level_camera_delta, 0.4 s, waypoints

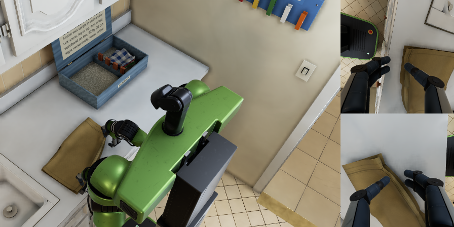R -76 1489 1028, -17 97 16, 71 24 -66, 30, tips 0 -24 145, 12 23 147, -12 23 147. L -146 1491 764, -21 97 11, -87 -24 44, 30, tips 0 24 146, 12 -23 147, -12 -23 147. Base. Camera 1539, 12 77 63, 99 -15 0

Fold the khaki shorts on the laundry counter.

R499395500500500500499t500500500i500500500m500500500 L501395500500500500499t500500500i500500500m500500500 B500500500
